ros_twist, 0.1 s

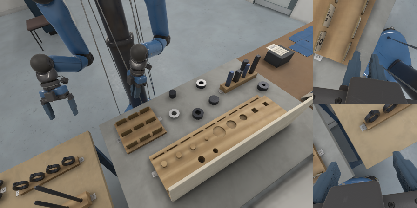R 414 -260 206, 50 0 -87, 0 -100 0, 94. L 312 53 137, 19 -29 -94, -84 -54 0, 18. Base. Camera 886 148 760, -62 0 -79, 15 98 -11

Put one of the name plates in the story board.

right_twist: {linear: {x: 0.000, y: 0.000, z: 0.000}, angular: {x: 0.00, y: 0.00, z: 0.00}}
right_gripper: {position: 0.094}
left_twist: {linear: {x: 0.208, y: -0.018, z: -0.082}, angular: {x: 0.47, y: 0.28, z: -0.36}}
left_gripper: {position: 0.018}
cmd_vel: {linear: {x: 0.000, y: 0.000}, angular: {z: 0.00}}
